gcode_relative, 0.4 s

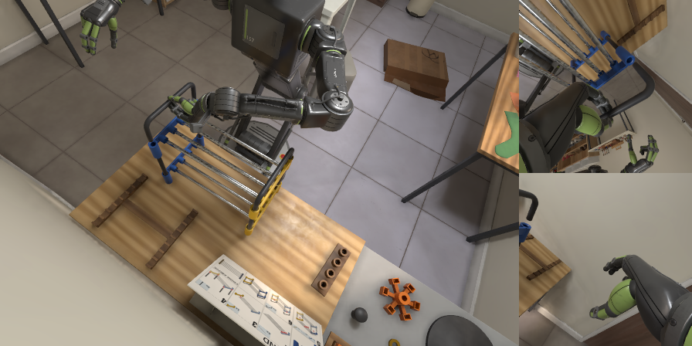R 493 -363 399, 43 0 -90, 89 17 42, 82, tips 15 -1 125, 24 95 126, 6 95 126, -10 40 66, -22 39 59. L 518 -53 383, 4 -100 -5, 0 -5 100, 10, tips 14 -35 123, 23 -60 125, 7 -61 125, -10 -43 56, -22 -42 51. Base. Camera 880 420 1037, -43 -17 -89, -55 83 11

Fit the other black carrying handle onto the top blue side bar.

T1 G91 G1 X0.0 Y0.0 Z0.0 A0.0 B0.0 C0.0 S82.4
T2 G91 G1 X1.2 Y-2.2 Z-10.5 A0.1 B2.8 C0.0 S0.0
T2 M100 (thumb) 1.4 0.0 0.6
T2 M100 (middle) 0.7 1.0 0.3
